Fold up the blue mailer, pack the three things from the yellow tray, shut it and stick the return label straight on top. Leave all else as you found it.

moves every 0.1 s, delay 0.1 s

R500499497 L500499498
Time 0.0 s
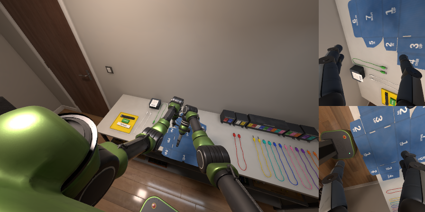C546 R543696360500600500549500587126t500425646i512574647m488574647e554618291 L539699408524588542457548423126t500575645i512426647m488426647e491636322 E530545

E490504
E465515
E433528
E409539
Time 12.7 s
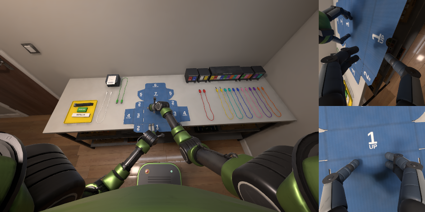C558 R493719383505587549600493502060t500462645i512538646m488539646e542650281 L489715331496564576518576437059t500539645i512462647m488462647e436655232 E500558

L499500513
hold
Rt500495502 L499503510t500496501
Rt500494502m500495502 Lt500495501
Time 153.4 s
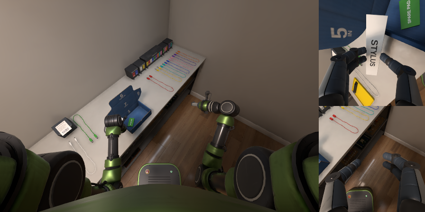C558 R569662358500574567600497503050t500466646i512533647m488533646e559657249 L424702332449579534573560469028t500526645i512480646m488481646e449656231 E500558

L544497546503488489500
L543497547501487488500
L542498548499486488500
L540499548496485488500
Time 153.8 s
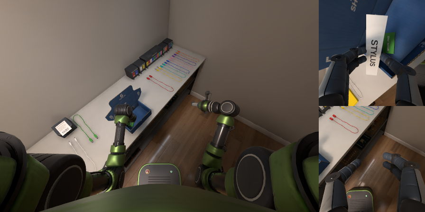C558 R569662358500574567600497503050t500466646i512533647m488533646e559657248 L439702349455585529585551483028t500526645i512480646m488481646e447657247 E500558

L538500547494485489500
L532507539492487489500
L522520527490491488500
L511534515488495487500
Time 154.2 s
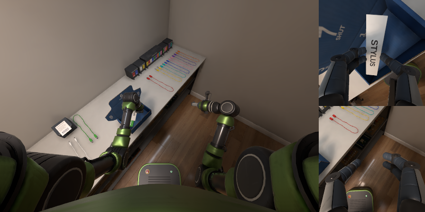C558 R569662357500575567600498503050t500466646i512533647m488533646e559657248 L453704364463592514592538495028t500526645i512480646m488481646e449654269 E500558

L503544506487498487500
L499546502487499488500
L498543500489500490500
L499535500492500492500
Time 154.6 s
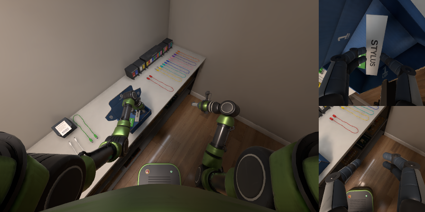C558 R569662357500574567600498503050t500466646i512533647m488533646e559657248 L455720367477597497597522493028t500526645i512480646m488481646e448649282 E500558

L500526499t500489498i500509497m500510497
L500515499t500495499i500504499m500505499
L500504498t500500499i500500501m500500501
Lt500501500i500498500m500498500
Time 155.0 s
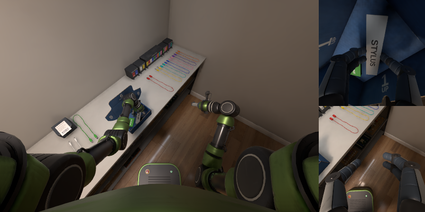C558 R569662357500574567600498503050t500466646i512533647m488533646e559657247 L455729366483598492598517492029t500527645i512480646m488481647e447645289 E500558

L500497499t500502500i500497500m500497500
Lt500503500i500496499m500496499
Lt500505500i500493500m500492500
Lt500503500i500493500m500492500
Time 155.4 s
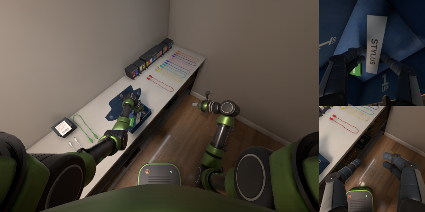C558 R569662357500574567600498503050t500466646i512533647m488533646e559657248 L455728367483598492598517492036t500530645i512476646m488477647e447646289 E500558

Lt500500501
hold
hold
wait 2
L499499499
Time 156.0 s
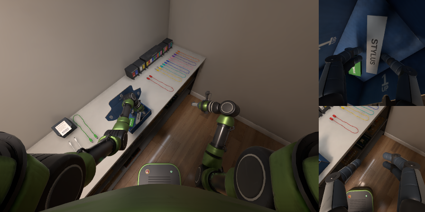C558 R569662357500574567600498503050t500466646i512533647m488533646e559657248 L454728367483598492598517492043t500531646i512470646m488470647e447646289 E500558

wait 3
L499485499502500502500t500501500
L498469500505500504500
L499454499509500508500
L500449496513500511500
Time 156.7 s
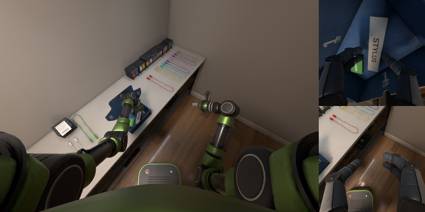C558 R569662357500575567600498503050t500466646i512533647m488533646e559657248 L454724367480598495598519493044t500531646i512470646m488470647e447647286 E500558

L502452487514502513500
L502460477514506512500
L502475460511511510500
L501488446508515508500t500499500
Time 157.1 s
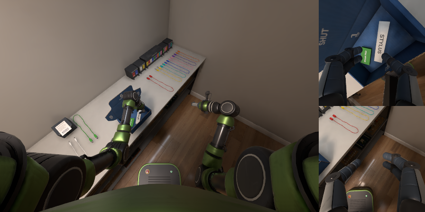C558 R569662357500574567600498503050t500466646i512533647m488533646e559657248 L454707364467594511594533494044t500532646i512470646m488470647e449653272 E500558

L499497436506517507500
L496500434505518507500m500501500
L491501435503518507500
L485500437502517508500
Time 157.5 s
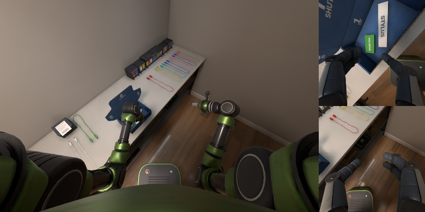C558 R569662357500574567600498503050t500466646i512533647m488533646e559657248 L454704344463589527588543480043t500531646i512470646m488470647e447657247 E500558

L477500442500515509500
L468500449499512509500t500499499m500501499
L458500459498508509500t500499500i500501501m500501500
L450500468497503509500t500499500i500500501m500501500
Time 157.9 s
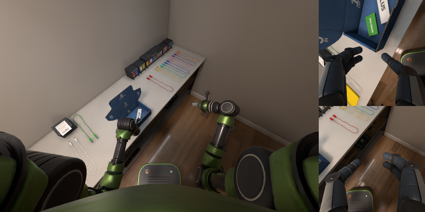C558 R569662358500574567600498503050t500466646i512533647m488533646e559657249 L447704323460584536577552464043t500531646i512470646m488471647e445655225 E500558

L443500477497499508500i500501500
L440501484497497508500t500499500m500501500
L438501490497495507500
L437501493497494507500t500499500i500501500
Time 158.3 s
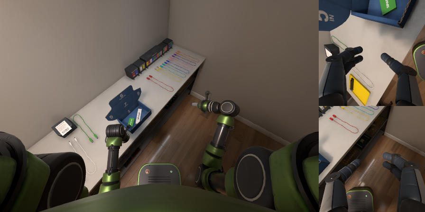C558 R569662358500574567600498503050t500466646i512533647m488533646e559657249 L427704314453581534572558461041t500530646i512471647m488472647e450653216 E500558

L436501493497494506500
L436501492496494506500
L436500489496495505500i500501500
L438501484495496505500t500499500m500501500
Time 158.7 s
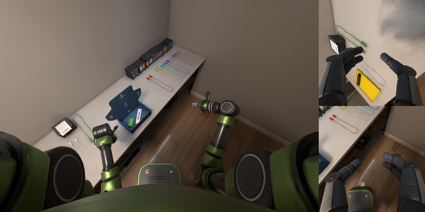C558 R569662358500574567600498503050t500466646i512533647m488533646e559657249 L402704310444579526569562463039t500529646i512472647m488472647e457654225 E500558

L441501476494497504500
L445501469492498503500
L451501460492498502500
L457502454491498501500i500501500
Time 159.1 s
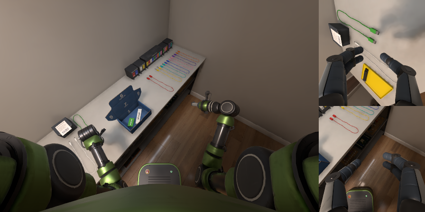C558 R569662358500574567600498503050t500466646i512533647m488533646e559657248 L384705303441578520568562461038t500528646i512472647m488473647e458655231 E500558

L463502449491497500500
L466501446491497499500
L468502444492497498500
L467502444492497497500
